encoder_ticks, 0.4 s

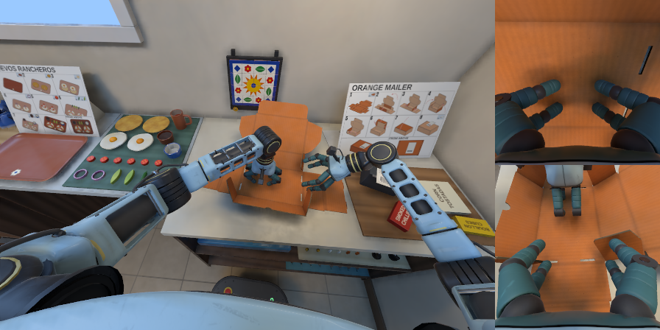R joints 30 41 -29 87 91 -76 23, 507 -160 68, 8 74 -67, 99 -10 0, 90, tips 18 -53 131, 19 53 131, -19 53 131, -19 -51 132. L joints 53 4 -63 67 47 -94 -42, 502 4 -1, 0 0 -100, 7 100 0, 40, tips 19 28 113, 19 -28 113, -19 -28 113, -19 29 113. Torso joints 735. Base. Head 8 52. Camera 123 9 578, 61 9 -79, 14 -99 0
2384,2513,1716,3041,3087,1180,2310,90,18,-53,131,19,53,131,-19,53,131,-19,-51,132,2653,2096,1337,2806,2582,982,1569,40,19,28,113,19,-28,113,-19,-28,113,-19,29,113,735,0,0,2048,2139,2639

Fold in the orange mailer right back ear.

2362,2552,1773,2991,3171,1157,2235,90,18,-53,131,19,53,131,-19,53,131,-19,-53,131,2641,2096,1332,2791,2579,1002,1565,52,19,35,116,19,-39,116,-19,-36,115,-19,34,115,734,0,0,2048,2138,2640
